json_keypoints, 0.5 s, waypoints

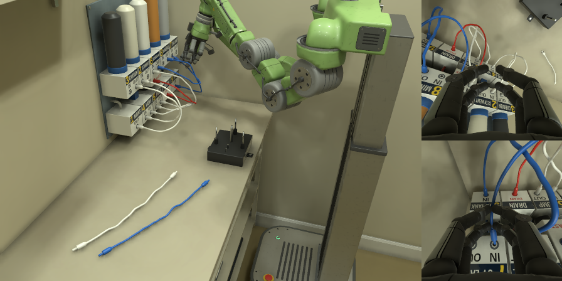R 688 -312 1036, 50 0 -87, 0 100 0, 0, tips 18 -7 148, 18 7 147, -18 8 148, -18 -8 147. L 581 -99 1146, 30 17 -94, -50 86 0, 11, tips 18 14 146, 18 -13 146, -18 -13 146, -18 14 147. Base. Camera 61 1280 1691, 25 -81 -54, -95 -30 1
{"right": {"points": [628.7, -312.3, 1139.6, 688.5, -322.2, 1035.6, 688.5, -302.2, 1035.6], "thumb": [18.4, -7.0, 147.6], "index": [18.4, 7.2, 147.3], "middle": [-18.4, 8.2, 147.6], "ring": [-18.4, -8.3, 147.2]}, "left": {"points": [545.1, -119.2, 1258.4, 572.9, -85.4, 1145.6, 588.7, -112.4, 1145.7], "thumb": [18.1, 14.0, 146.3], "index": [18.4, -13.3, 146.3], "middle": [-18.4, -13.1, 146.1], "ring": [-18.4, 13.8, 146.6]}, "base": [0.0, 0.0, 0.000]}

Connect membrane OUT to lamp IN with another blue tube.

{"right": {"points": [632.9, -308.6, 1161.8, 693.2, -318.8, 1058.0, 693.2, -298.3, 1058.0], "thumb": [18.3, 35.0, 114.3], "index": [18.4, -44.0, 97.2], "middle": [-18.4, -44.5, 97.0], "ring": [-18.4, 43.2, 97.9]}, "left": {"points": [544.4, -119.2, 1258.8, 572.1, -85.3, 1146.0, 588.0, -112.6, 1146.1], "index": [18.4, -13.2, 146.3], "middle": [-18.4, -13.0, 146.2], "ring": [-18.4, 13.5, 146.3]}, "base": [-0.2, 0.0, -0.001]}
